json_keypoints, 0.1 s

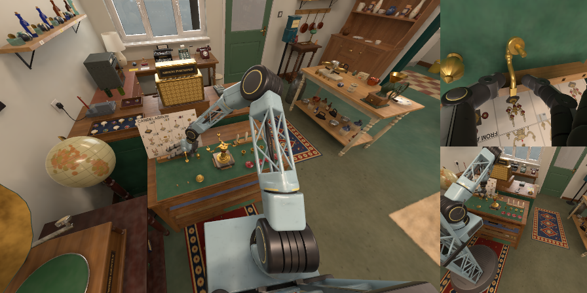R 707 347 69, 15 34 -93, -17 94 31, 25, tips 0 -25 176, 30 123 159, 0 23 178, -30 124 157. Base. Head -8 49. Camera 18 193 909, 65 -9 -75, -14 -99 0
{"arm": {"points": [688.7, 306.1, 180.3, 710.5, 325.3, 61.6, 702.9, 367.8, 75.8], "thumb": [0.0, -25.5, 175.8], "index": [30.3, 122.7, 158.9], "middle": [0.0, 23.3, 178.1], "ring": [-30.3, 124.4, 157.3]}, "base": [0.0, 0.0, 0.000], "head": [-0.140, 0.854]}

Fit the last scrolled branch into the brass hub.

{"arm": {"points": [688.5, 306.7, 180.2, 710.2, 326.9, 62.0, 703.0, 367.0, 75.3], "thumb": [0.0, -23.5, 175.8], "index": [30.3, 124.9, 156.8], "middle": [0.0, 21.3, 178.0], "ring": [-30.3, 124.4, 157.4]}, "head": [-0.142, 0.854]}
